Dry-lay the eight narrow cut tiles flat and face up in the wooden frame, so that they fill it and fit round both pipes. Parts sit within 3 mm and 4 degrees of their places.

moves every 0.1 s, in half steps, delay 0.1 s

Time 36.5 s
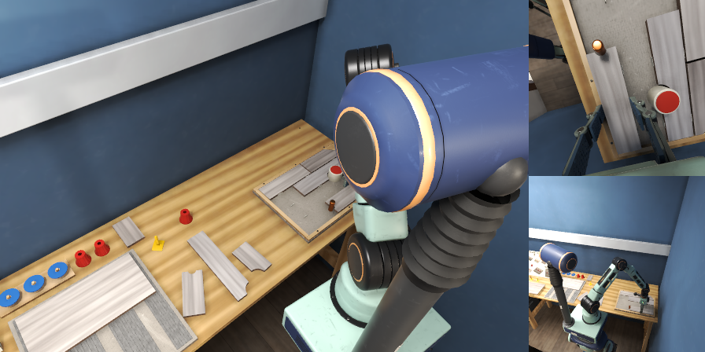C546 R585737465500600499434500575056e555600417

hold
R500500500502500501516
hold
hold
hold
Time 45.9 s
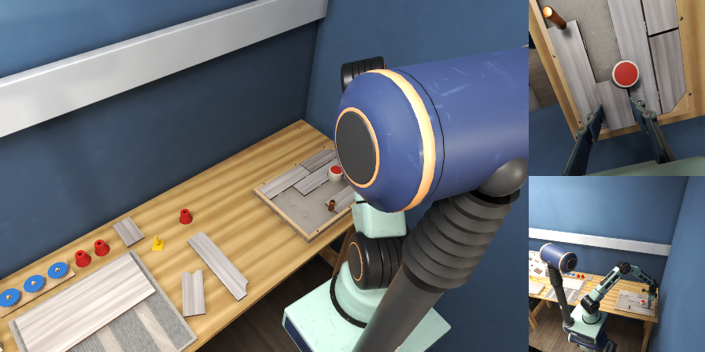C546 R588735487500600500434500576056e556611425

R500508500
R500506500
R500504500
hold
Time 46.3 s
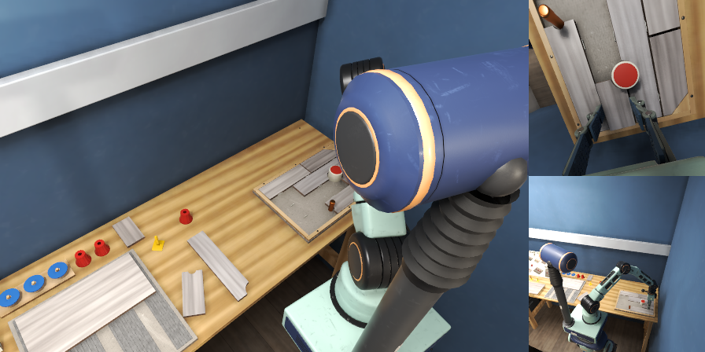C546 R588736487500600500434500576056e556612426

hold
hold
R500500500498500499516
hold
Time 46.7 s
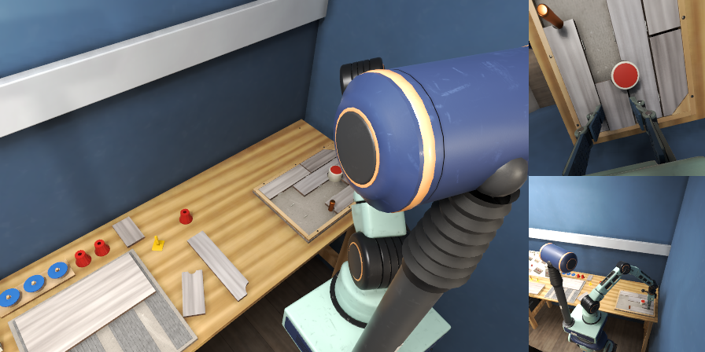C546 R588736487500600500434500576056e556612426

hold
hold
hold
hold
R500480500
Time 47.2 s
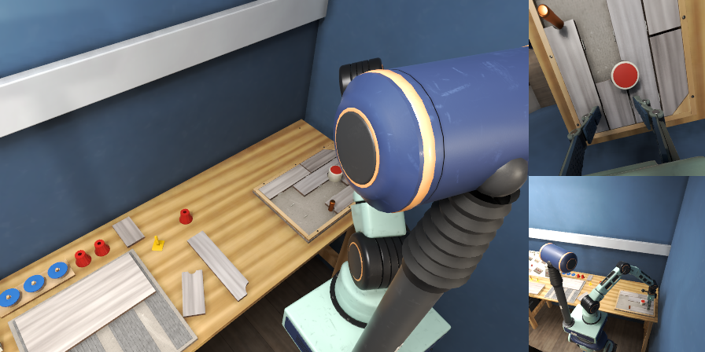C546 R588736487500600499434501575072e556613426

R499456497
R487436489500496500500e482460472
R472432477500488500534
R445452459500478500500
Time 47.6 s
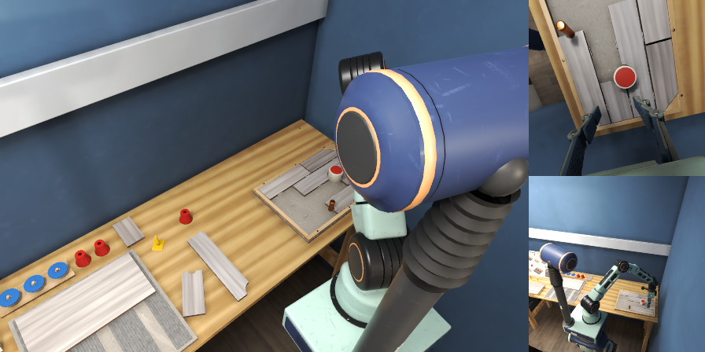C546 R586726486500600500433500574072e554607423

R426476441500470500500
R415490435500466500500
R414496433498466499500
R415500431498466499500
